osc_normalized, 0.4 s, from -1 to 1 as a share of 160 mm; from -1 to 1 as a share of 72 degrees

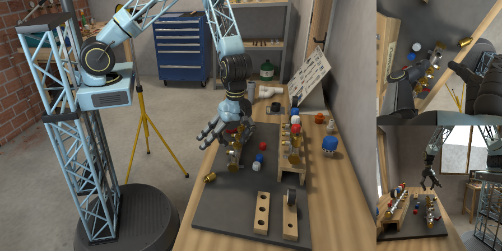R 542 -325 169, 0 2 -100, -100 -2 0, 42, tips 0 -34 176, 30 123 158, 0 31 178, -30 123 159. Base. Camera 303 -1137 733, 8 86 -51, 99 -13 -7

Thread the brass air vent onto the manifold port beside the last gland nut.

[-0.146, -0.038, -0.054, 0.094, 0.047, 0.563, 0.46, 0.000, 0.006, 0.002, 0.000, 0.000, 0.000, 0.000, 0.000, 0.000, 0.000, 0.002, -0.007, 0.000, 0.000, 0.000]
